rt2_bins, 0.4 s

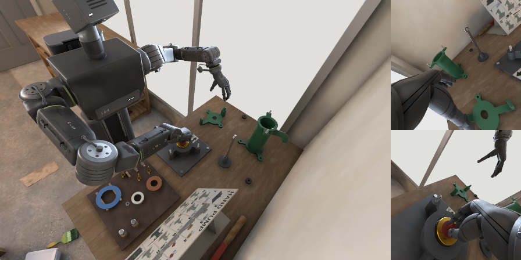R 327 170 88, -1 5 -100, -10 99 5, 6, tips 12 31 104, 21 49 105, 5 49 105, -9 36 47, -18 35 43. L 294 457 205, 0 0 -100, -100 0 0, 81, tips 13 10 103, 18 -89 104, 3 -89 105, -11 -90 102, -24 -88 86. Base. Camera 717 -216 839, -40 50 -77, 71 70 7

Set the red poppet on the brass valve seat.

0 128 128 128 128 128 128 227 127 118 131 130 136 130 128 134 130 128 128 128 128 128 128 128 128 128 128 128 128 0 128 128 128 128 128 128 128 128 128 128 128 128 128 128 128 128 128 128
